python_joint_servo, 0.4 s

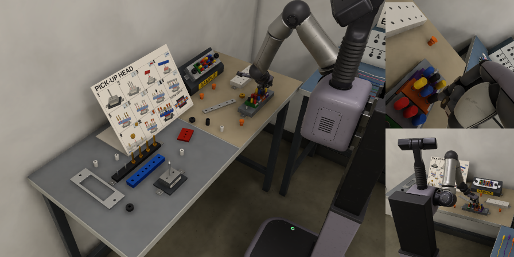R joints 142 -7 -2 125 -64 -43 157, 385 -271 929, 3 -13 -99, -9 -99 13, 0, tips 18 37 68, 15 41 105, 5 37 62, -8 34 56. Torso joints 785. Base. Camera -48 1016 1833, 40 -64 -65, -85 -53 0
arm.servo_j([2.484, -0.131, -0.030, 2.187, -1.112, -0.745, 2.735])
arm.gripper.move(0.000)
arm.move_thumb(0.018, 0.037, 0.068)
arm.move_index(0.015, 0.041, 0.105)
arm.move_middle(0.005, 0.037, 0.062)
arm.move_ring(-0.008, 0.034, 0.056)
torso.move(0.785)
base.move(0.000, 0.000, 0.000)

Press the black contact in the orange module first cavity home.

arm.servo_j([2.482, -0.128, -0.047, 2.189, -1.123, -0.734, 2.732])
arm.move_index(0.015, 0.040, 0.105)
